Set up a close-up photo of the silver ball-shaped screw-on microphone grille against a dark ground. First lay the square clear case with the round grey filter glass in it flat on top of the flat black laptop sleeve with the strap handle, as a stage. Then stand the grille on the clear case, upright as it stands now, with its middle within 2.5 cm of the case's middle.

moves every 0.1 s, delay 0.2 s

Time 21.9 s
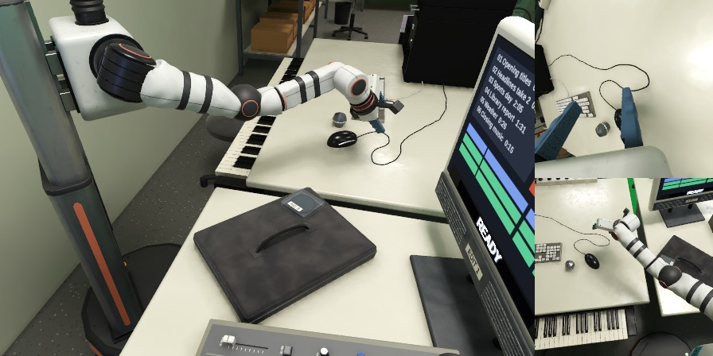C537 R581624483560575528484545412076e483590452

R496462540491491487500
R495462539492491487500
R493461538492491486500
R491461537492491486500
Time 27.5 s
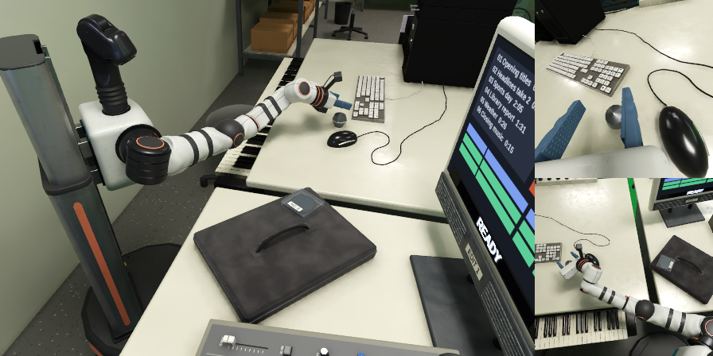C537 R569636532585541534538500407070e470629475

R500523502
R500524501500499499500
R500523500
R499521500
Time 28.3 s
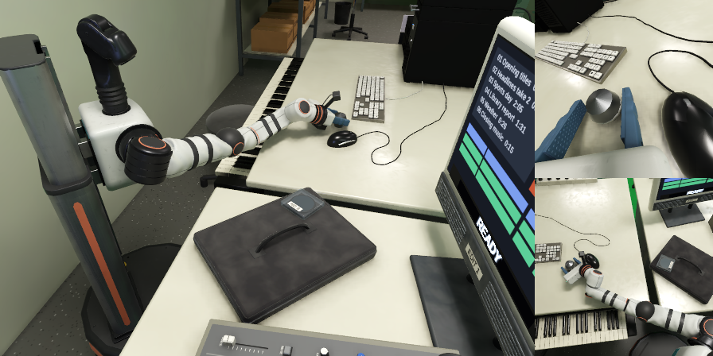C537 R569653533584540536540500408067e470636473

hold
R499499500500500500479
hold
hold
hold
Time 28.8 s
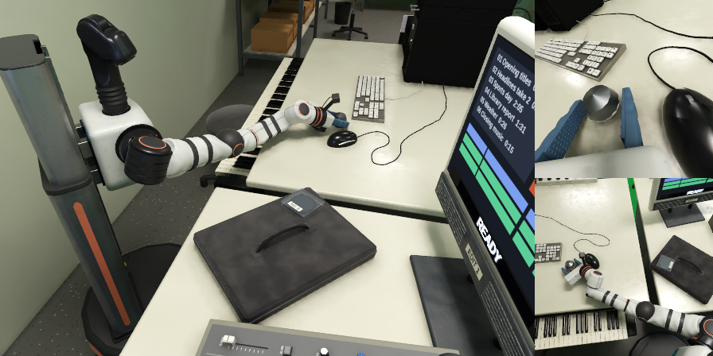C537 R569654533584540536540500408067e470636473

hold
hold
R499499500500500500495
hold
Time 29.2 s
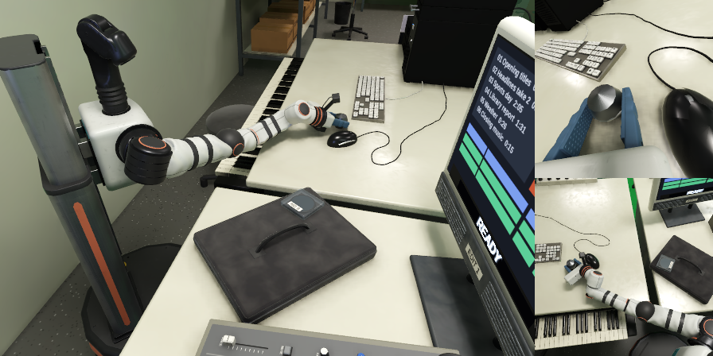C537 R569654533584540536540500408049e470636473

hold
R499498500
R499494500e500495500
R499489500e500489500
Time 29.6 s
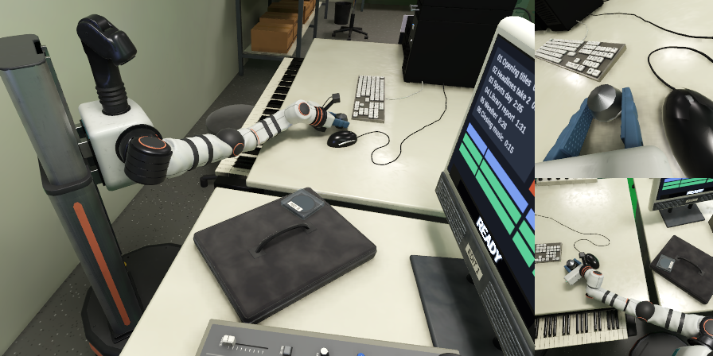C537 R569654533584541536540500408049e470636473

R498484500e500485500
R498479499e500482500
R498475499e500479500
R499473500e500477500
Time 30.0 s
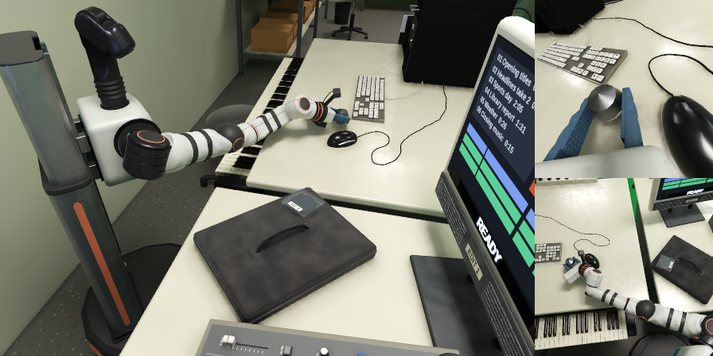C537 R569647533584540536540500408049e470630473

R499478500e500479500
R499481500e500481500
R499482500e500482500
R499482499e500483500
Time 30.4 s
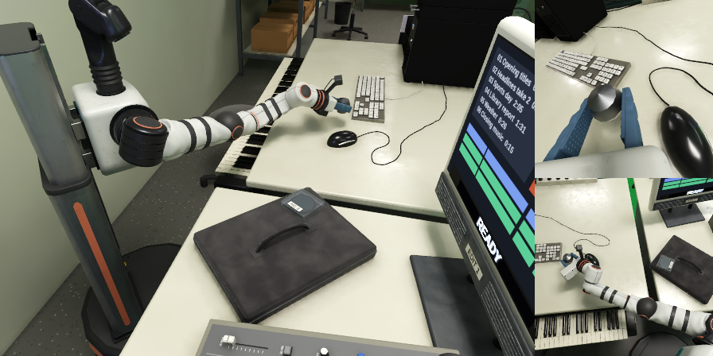C537 R569637533584540536540500408049e470620473

R498482499e500482500
R498480500e500480500
R498479500e500479500
R499479500e500479500
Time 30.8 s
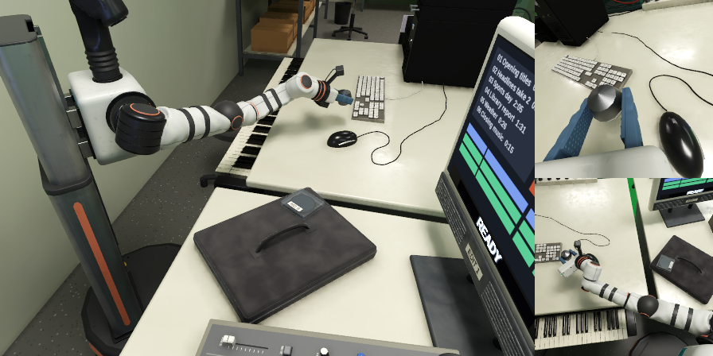C537 R569629533584541536540500408049e470612473

R499480500e501480500
R499481500e500481500
R498480500e500481500
R498479499e500480500
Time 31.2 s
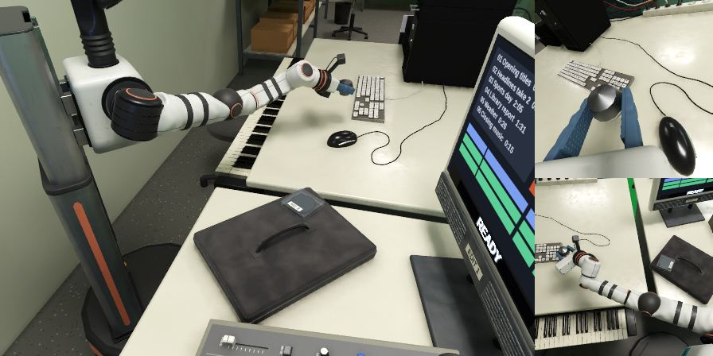C537 R569620533584541536540500408049e470603473

R499478499e500479500
R499480500e501479500
R499480500e500480500
R498480500e500481500
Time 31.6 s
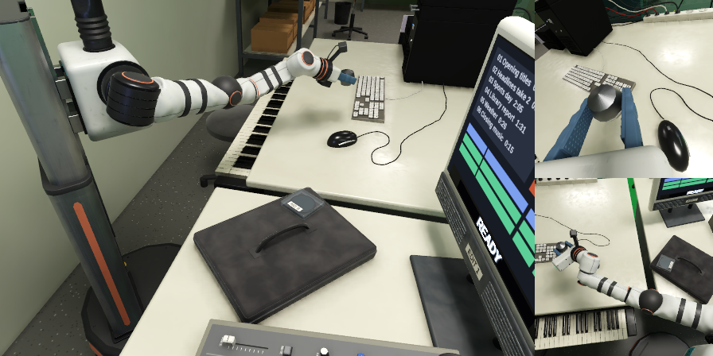C537 R569611533584541536540500408049e470595473

R498479500e500480500
R498481500e500480500
R499485500e501481499
R499491500e501487499
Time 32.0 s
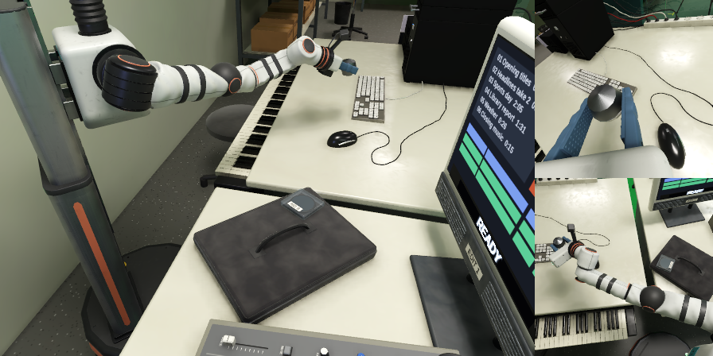C537 R569604533584540536540500408049e470588473

R499495500e500494499
hold
hold
hold
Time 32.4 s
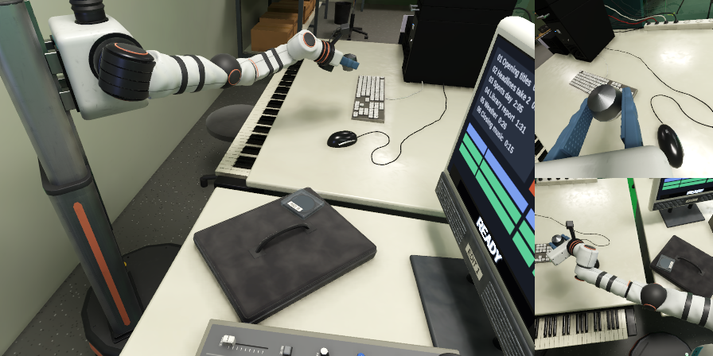C537 R569601533584541536540500408049e470583473

R498501486500503500500
R497505470500507500500
R496509456500511500500
R494511448500514500500
R493512445499515500500
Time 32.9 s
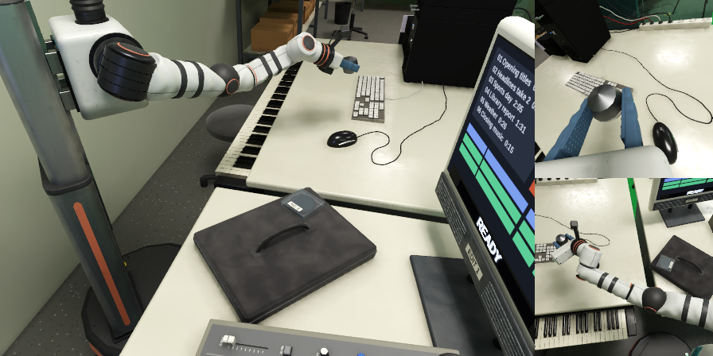C537 R569602524586541531534500406049e466595470

R491512444499515499500
R489513444499515499500
R487513445499516500500
R485513446500516500500
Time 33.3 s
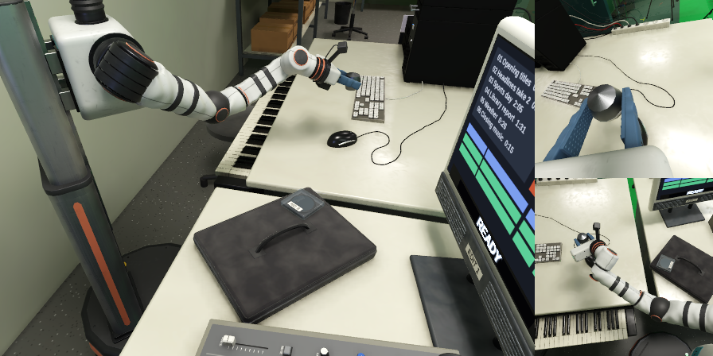C537 R565608501591540513514500401049e459609464

R483513446500516500500
R481512447499516500500
R479512448499516500500
R477513448499516500500
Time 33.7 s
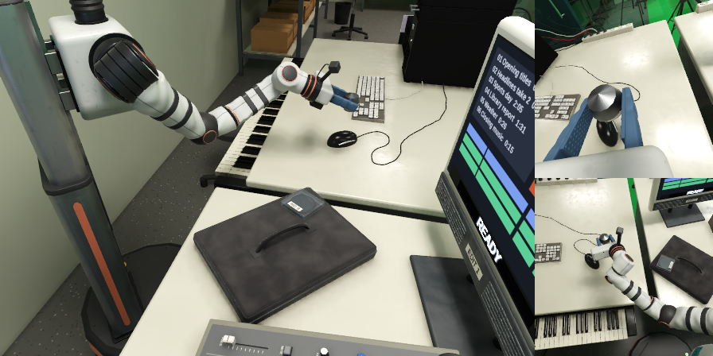C537 R559614477591541493492501400049e452619456

R475513449499516500500
R473513451499516500500
R471512452500516500500
R469512453500515500500
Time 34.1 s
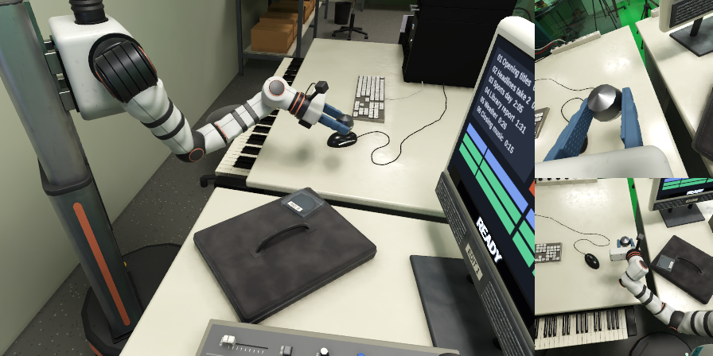C537 R549620455587541473470500405049e444626446

R467513454499515500500
R465513455499516500500
R464512457499515500500
R465511460499514501500
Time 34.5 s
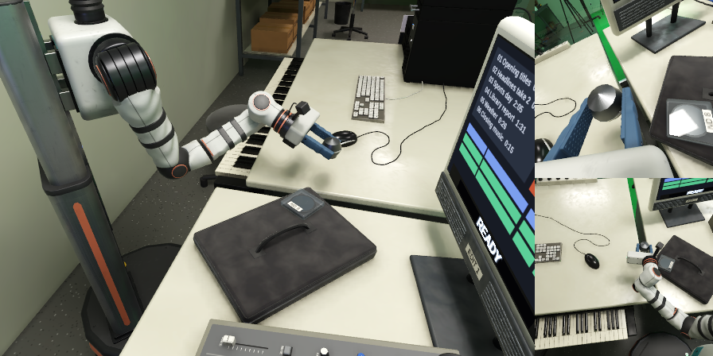C537 R535626434579541455450501413049e434630435

R466510464499514501500
R472509472500511500500
R480506481500508500500
R489503490
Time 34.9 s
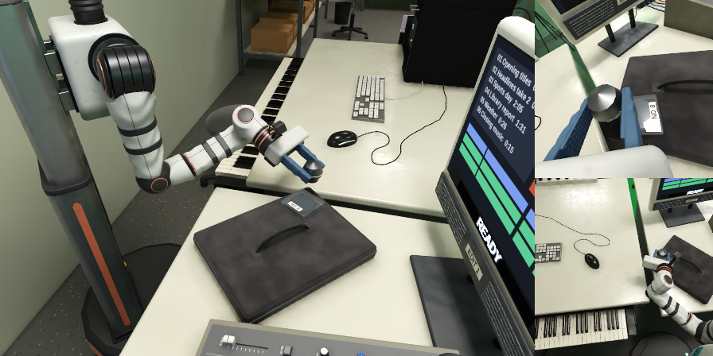C537 R520630418569541440435500424049e425631424

R496501497499502500500
hold
hold
hold
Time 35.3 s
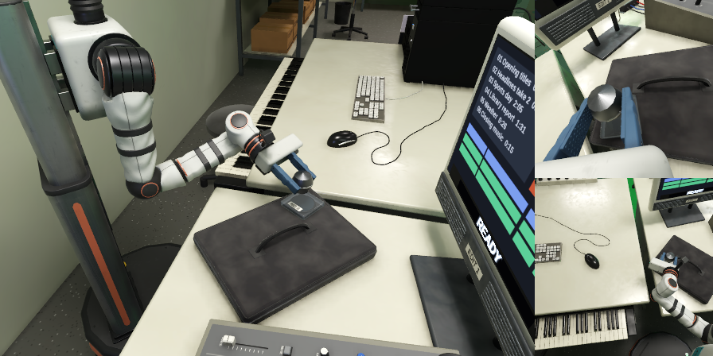C537 R516632414566541437431500428049e424631422

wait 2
R500500502
hold
R500499501
hold
